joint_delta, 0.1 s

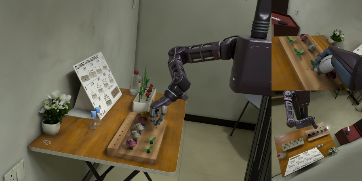R joints 75 25 -108 120 23 -68 97, 423 55 90, 2 15 -99, 94 33 7, 0, tips 12 30 105, 13 48 106, 5 37 59, -9 34 52, -18 34 47. Torso joints 572. Base. Camera 419 1238 616, 9 -95 -31, -99 -11 7

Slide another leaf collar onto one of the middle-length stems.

R561577523580569500464501t500506498i501495498m500500500r500500500l500500500 B500500500
